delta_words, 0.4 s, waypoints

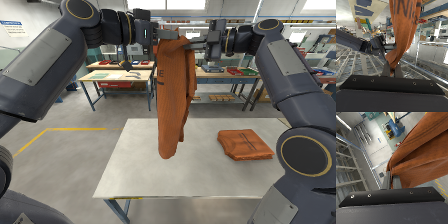R 71 38 485, -88 10 46, -11 91 -40, 6. L 13 9 421, 87 8 49, -49 -8 87, 8. Base. Head 0 35. Camera 1610, 0 58 82, 100 0 0

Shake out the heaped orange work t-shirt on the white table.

R right 2 up 7 away 2 tipaway 8 cw 2 tipright 3 open 1 L left 1 down 4 near 10 tipleft 1 close 3 B500500500
